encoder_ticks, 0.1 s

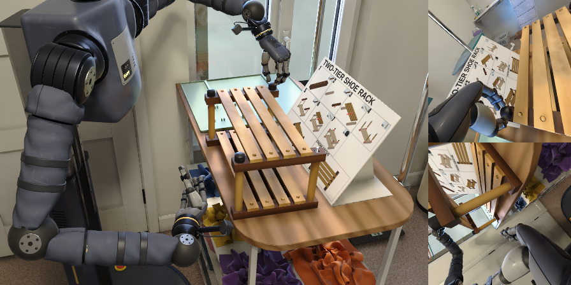R joints -14 32 -14 99 119 -79 55, 291 -99 128, -30 77 56, 24 63 -74, 96, tips 15 -12 123, 21 106 124, 4 106 125, -13 107 122, -28 104 102. L joints 87 80 -95 113 88 -46 -3, 491 323 215, 0 0 -100, -82 58 1, 17, tips 15 -31 124, 24 -62 125, 7 -63 125, -10 -41 66, -21 -39 60. Torso joints 817. Base. Camera 461 -967 806, -10 83 -55, 99 12 -1
1891,2407,1891,3173,3407,1150,2672,96,15,-12,123,21,106,124,4,106,125,-13,107,122,-28,104,102,3035,2958,968,3334,3048,1523,2015,17,15,-31,124,24,-62,125,7,-63,125,-10,-41,66,-21,-39,60,817,0,0,2048

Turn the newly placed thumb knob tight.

1892,2406,1891,3171,3407,1150,2673,96,15,-12,123,21,106,124,4,106,125,-13,107,122,-28,104,102,3029,2957,971,3403,2819,1480,2389,17,15,-30,124,24,-62,126,7,-63,126,-10,-41,66,-21,-39,60,817,0,0,2048
